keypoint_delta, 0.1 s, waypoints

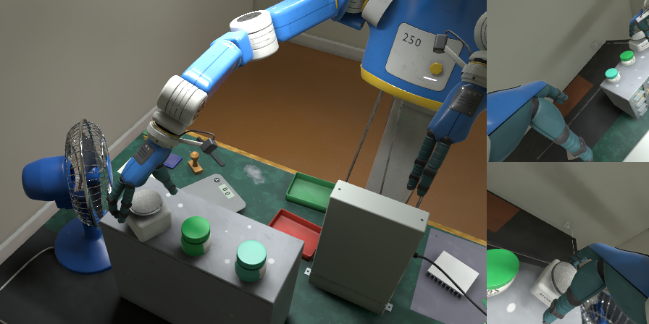R -160 687 596, 1 100 -1, -80 0 -61, 96, tips 15 -12 123, 21 106 124, 4 106 125. L 319 489 522, 0 100 0, 59 0 81, 96, tips 15 12 123, 21 -106 124, 4 -106 125. Camera 753, 3 69 72, 100 -4 0

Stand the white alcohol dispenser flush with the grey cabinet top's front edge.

R501515498498500502498499502t500500500i500500500 L500500500
